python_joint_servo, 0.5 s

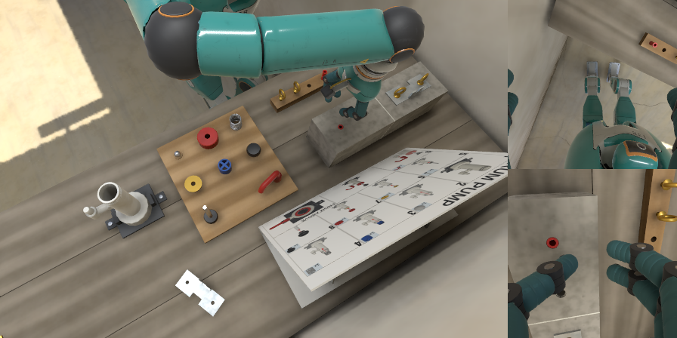R joints 122 61 -93 86 119 -87 -110, 516 -164 990, -17 7 -98, -91 36 18, 24, tips 0 -21 145, 12 20 147, -12 20 146. L joints 169 -24 123 96 60 108 -126, 424 117 1177, 0 0 -100, 0 -100 0, 126, tips 0 75 145, 12 -74 147, -12 -74 147. Torso joints 429. Camera 601 -567 1568, -23 28 -93, 80 60 -1
right.servo_j([2.132, 1.057, -1.629, 1.500, 2.085, -1.521, -1.928])
right.gripper.move(0.024)
right.move_thumb(0.000, -0.021, 0.145)
right.move_index(0.012, 0.020, 0.147)
right.move_middle(-0.012, 0.020, 0.146)
left.servo_j([2.958, -0.410, 2.146, 1.674, 1.052, 1.879, -2.202])
left.gripper.move(0.126)
left.move_thumb(0.000, 0.075, 0.145)
left.move_index(0.012, -0.074, 0.147)
left.move_middle(-0.012, -0.074, 0.147)
torso.move(0.429)

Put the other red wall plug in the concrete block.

right.servo_j([2.219, 0.978, -1.659, 1.849, 1.973, -1.331, -1.516])
right.move_thumb(0.000, -0.022, 0.146)
left.servo_j([2.956, -0.411, 2.146, 1.673, 1.053, 1.878, -2.201])
